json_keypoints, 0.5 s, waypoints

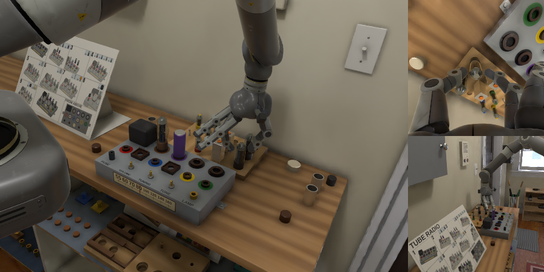R 675 67 94, -5 3 -100, -83 55 6, 37, tips 0 -31 176, 30 122 159, 0 29 178, -30 125 156. Base. Camera 53 -463 610, 57 63 -52, 77 -63 7
{"arm": {"points": [680.8, 63.3, 213.8, 699.1, 51.1, 92.4, 651.3, 82.6, 95.6], "thumb": [0.0, -31.3, 175.7], "index": [30.3, 122.4, 159.1], "middle": [0.0, 29.3, 178.2], "ring": [-30.3, 125.2, 156.4]}, "base": [0.0, 0.0, 0.000]}

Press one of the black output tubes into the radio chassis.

{"arm": {"points": [680.4, 63.3, 214.0, 687.9, 58.5, 93.3, 662.4, 75.3, 95.0], "thumb": [0.0, -22.8, 175.2], "index": [30.3, 125.2, 156.4], "middle": [0.0, 18.7, 177.3], "ring": [-30.3, 124.1, 157.0]}, "base": [0.1, 0.0, -0.001]}
